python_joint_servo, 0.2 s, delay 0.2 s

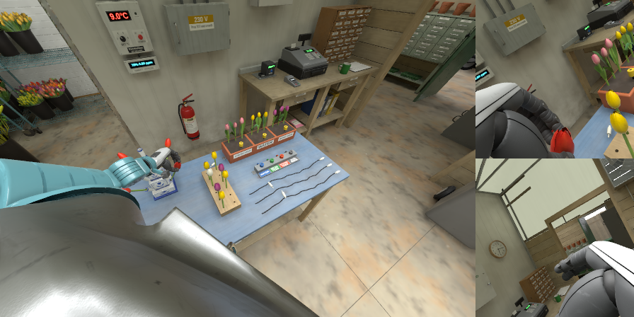R joints 96 50 -38 126 -127 79 -61, 434 -153 855, 57 79 -22, 81 -51 28, 96, tips 15 -12 123, 21 106 124, 4 106 125. L joints -54 39 32 127 12 -38 64, 283 488 264, 35 -5 -94, -76 -60 -25, 21, tips 15 -29 124, 21 -65 125, 4 -65 125. Torso joints 522. Base. Head 34 49. Camera 83 44 777, 55 37 -75, 56 -83 0
right.servo_j([1.667, 0.876, -0.658, 2.198, -2.209, 1.371, -1.072])
right.gripper.move(0.096)
right.move_thumb(0.015, -0.012, 0.123)
right.move_index(0.021, 0.106, 0.124)
right.move_middle(0.004, 0.106, 0.125)
left.servo_j([-0.949, 0.672, 0.557, 2.225, 0.215, -0.657, 1.122])
left.gripper.move(0.021)
left.move_thumb(0.015, -0.029, 0.124)
left.move_index(0.021, -0.065, 0.125)
left.move_middle(0.004, -0.065, 0.125)
torso.move(0.522)
base.move(0.000, 0.000, 0.000)
head.move(0.599, 0.849)

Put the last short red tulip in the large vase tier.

left.servo_j([-0.945, 0.669, 0.550, 2.214, 0.209, -0.649, 1.119])
left.gripper.move(0.017)
left.move_thumb(0.015, -0.031, 0.124)
left.move_index(0.021, -0.064, 0.125)
left.move_middle(0.004, -0.064, 0.124)
